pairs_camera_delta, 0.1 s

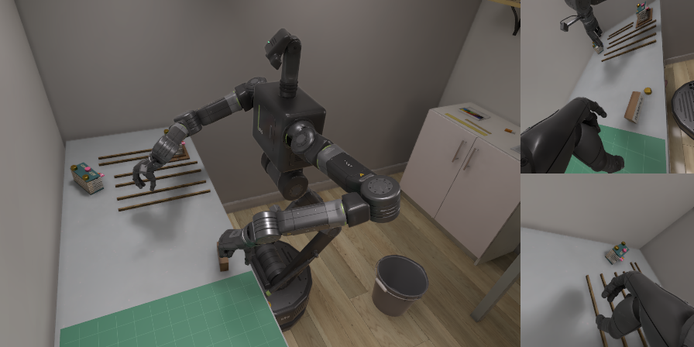R -435 49 1292, -5 79 61, -92 -27 28, 30, tips 15 24 124, 23 70 125, 7 69 126, -10 40 66, -21 39 59. L -81 255 1053, -6 80 60, 89 32 -33, 52, tips 15 -1 124, 15 -93 125, 6 -44 74, -9 -40 66, -21 -39 60. Base. Camera 1811, 6 -79 -61

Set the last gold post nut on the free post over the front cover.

R: position x=+3 y=+29 z=-37 rotation rx=-0.8 ry=+8.5 rz=+7.0 grip=+1 thumb thumb_x=+0 thumb_y=+0 thumb_z=+0 index index_x=+0 index_y=-1 index_z=+0 ring ring_x=+0 ring_y=+0 ring_z=-1 little little_x=+0 little_y=+0 little_z=+0 | L: position x=+0 y=+0 z=+0 rotation rx=-0.1 ry=+0.0 rz=+0.0 grip=+1 thumb thumb_x=+0 thumb_y=+0 thumb_z=+0 index index_x=+0 index_y=+0 index_z=+0 middle middle_x=+0 middle_y=+0 middle_z=+0 ring ring_x=+0 ring_y=+0 ring_z=+0 little little_x=+0 little_y=+0 little_z=+0 | base forward=+0 left=+0 turn_left=+0.0
